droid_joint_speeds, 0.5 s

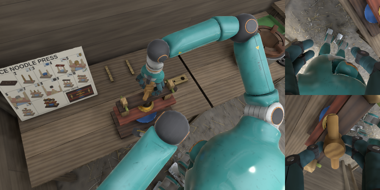R joints 150 51 -102 94 -53 80 46, 478 -41 323, -1 3 -100, -94 -33 0, 31, tips 0 -23 145, 12 24 146, -12 26 147. L joints 150 78 -72 128 -43 98 21, 291 148 402, 0 1 -100, 39 -92 -1, 71, tips 0 45 146, 12 -43 147, -12 -43 147. Torso joints 386. Base. Camera 283 298 1020, 25 -38 -89, -73 -68 9

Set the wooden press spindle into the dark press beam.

[0.00, 0.00, 0.00, 0.00, 0.00, 0.00, 0.00, 0.56, 0.000, -0.078, 0.020, 0.000, 0.066, 0.012, 0.000, 0.070, 0.014, 0.00, 0.00, 0.00, 0.00, 0.00, 0.00, 0.00, 0.44, 0.000, 0.000, 0.000, 0.000, 0.000, 0.000, 0.000, 0.000, 0.000, 0.000, 0.000, 0.000, 0.000]
